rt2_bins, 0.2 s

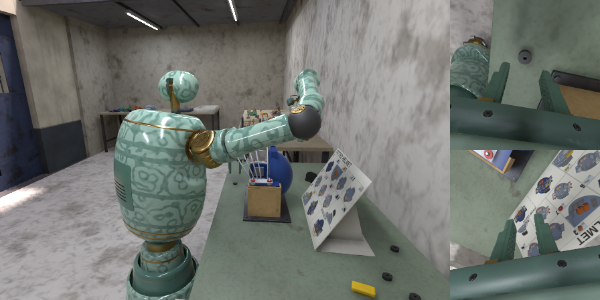R 454 -361 1117, 0 0 -100, 100 0 0, 27. L 521 110 840, -1 0 -100, 69 -72 0, 44. Base. Camera -384 -908 1327, 61 75 -26, 77 -64 -2

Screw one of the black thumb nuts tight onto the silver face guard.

0 128 128 128 128 128 128 192 128 128 118 128 128 128 154 128 128 128
